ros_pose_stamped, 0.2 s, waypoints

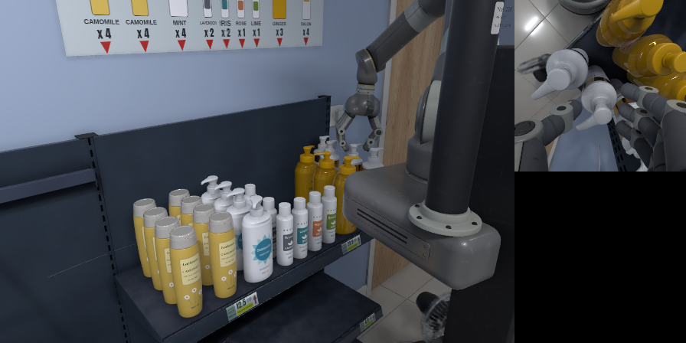R 610 -239 262, 6 8 -99, 47 88 10, 51, tips 0 -38 176, 30 36 178, 0 36 178, -30 36 178. Base. Camera -368 568 601, 86 -38 -33, -41 -91 -3
pose: {position: {x: 0.6102, y: -0.2386, z: 0.2618}, orientation: {x: 0.243, y: 0.969, z: 0.047, w: 0.020}}
gripper: {position: 0.0509}
thumb: {thumb_x: 0.0000, thumb_y: -0.0380, thumb_z: 0.1762}
index: {index_x: 0.0303, index_y: 0.0362, index_z: 0.1778}
middle: {middle_x: 0.0000, middle_y: 0.0362, middle_z: 0.1781}
ring: {ring_x: -0.0303, ring_y: 0.0357, ring_z: 0.1779}
base: {forward: 0.0000, left: 0.0000, turn_left: 0.000}

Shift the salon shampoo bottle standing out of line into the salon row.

pose: {position: {x: 0.6114, y: -0.2354, z: 0.2737}, orientation: {x: 0.339, y: 0.940, z: 0.041, w: 0.022}}
gripper: {position: 0.0515}
thumb: {thumb_x: 0.0000, thumb_y: -0.0384, thumb_z: 0.1762}
index: {index_x: 0.0303, index_y: 0.0364, index_z: 0.1778}
middle: {middle_x: 0.0000, middle_y: 0.0365, middle_z: 0.1781}
ring: {ring_x: -0.0303, ring_y: 0.0359, ring_z: 0.1779}
